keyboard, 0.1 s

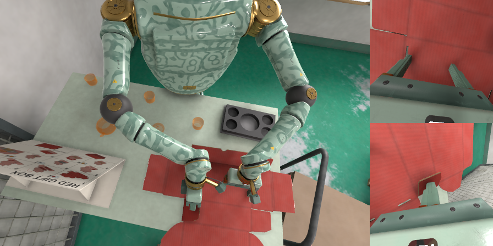R 55 719 11, -1 82 -57, -12 -57 -81, 0. L 228 754 69, -6 95 -31, -98 0 18, 95. Base. Camera 771, 3 90 43, 100 -4 0

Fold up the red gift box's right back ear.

R> d5 f6 s1
